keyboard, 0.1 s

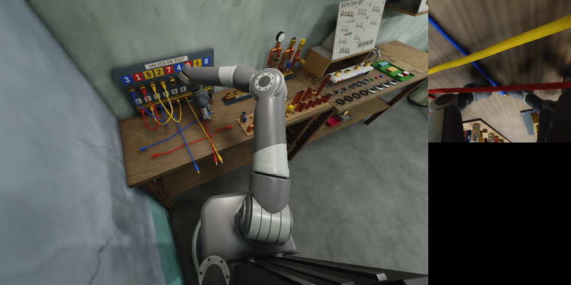R -33 684 680, 30 95 6, -5 -5 100, 27, tips 0 -26 157, 30 125 157, 0 24 160, -30 123 158. Base. Camera 691, 0 83 56, 100 0 0

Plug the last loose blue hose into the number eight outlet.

> x1
